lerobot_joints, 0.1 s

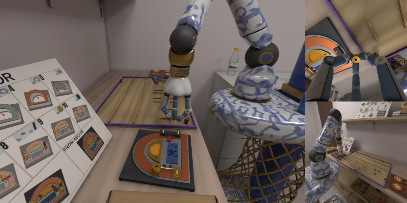R joints 11 29 48 121 -34 43 -148, 401 182 67, 3 -1 -100, -89 -45 -2, 17, tips 0 -17 146, 14 8 146, -14 8 145. Torso joints 551. Base. Camera 451 669 348, 5 -90 -42, -100 -6 1
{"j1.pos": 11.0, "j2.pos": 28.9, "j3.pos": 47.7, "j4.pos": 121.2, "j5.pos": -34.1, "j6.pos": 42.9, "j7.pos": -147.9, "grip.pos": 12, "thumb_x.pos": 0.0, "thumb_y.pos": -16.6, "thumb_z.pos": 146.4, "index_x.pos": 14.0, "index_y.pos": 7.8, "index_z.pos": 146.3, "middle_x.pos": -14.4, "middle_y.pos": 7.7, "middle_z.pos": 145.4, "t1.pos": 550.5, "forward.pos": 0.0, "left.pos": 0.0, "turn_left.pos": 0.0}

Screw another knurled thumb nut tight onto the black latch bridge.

{"j1.pos": 5.6, "j2.pos": 31.7, "j3.pos": 49.0, "j4.pos": 118.9, "j5.pos": -36.8, "j6.pos": 44.4, "j7.pos": -149.2, "grip.pos": 1, "thumb_x.pos": 0.0, "thumb_y.pos": -10.9, "thumb_z.pos": 144.0, "index_x.pos": 7.7, "index_y.pos": 3.2, "index_z.pos": 143.1, "middle_x.pos": -8.4, "middle_y.pos": 3.4, "middle_z.pos": 142.1, "t1.pos": 550.6, "forward.pos": 0.0, "left.pos": 0.1, "turn_left.pos": 0.0}
